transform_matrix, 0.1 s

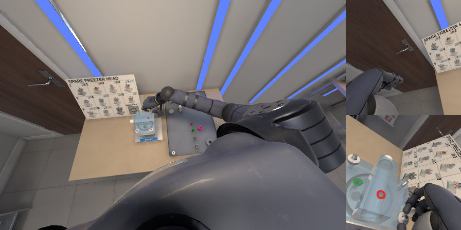R 488 -81 149, 4 4 -100, 61 79 6, 8, tips 18 31 107, 18 62 107, 6 44 67, -10 42 59, -22 41 54. L 414 449 536, 0 0 -100, -100 0 0, 96, tips 15 12 123, 21 -106 124, 4 -106 125, -13 -107 122, -28 -104 102. Base. Head -29 62. Camera 106 -31 791, 41 -22 -89, -48 -88 0
right matrix: -0.794 0.607 0.041 0.488 0.608 0.793 0.041 -0.081 -0.007 0.057 -0.998 0.149; gripper: 0.008; thumb: 0.018 0.031 0.107; index: 0.018 0.062 0.107; middle: 0.006 0.044 0.067; ring: -0.010 0.042 0.059; little: -0.022 0.041 0.054
left matrix: 0.000 -1.000 0.000 0.414 -1.000 0.000 0.000 0.449 0.000 0.000 -1.000 0.536; gripper: 0.096; thumb: 0.015 0.012 0.123; index: 0.021 -0.106 0.124; middle: 0.004 -0.106 0.125; ring: -0.013 -0.107 0.122; little: -0.028 -0.104 0.102
base: 0.000 0.000 0.000
head: -0.503 1.089

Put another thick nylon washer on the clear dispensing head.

right gripper: 0.006; thumb: 0.018 0.032 0.106; index: 0.018 0.061 0.107; middle: 0.007 0.044 0.067; ring: -0.011 0.042 0.059; little: -0.021 0.040 0.053
left matrix: 0.000 -1.000 0.000 0.415 -1.000 0.000 0.000 0.449 0.000 0.000 -1.000 0.536
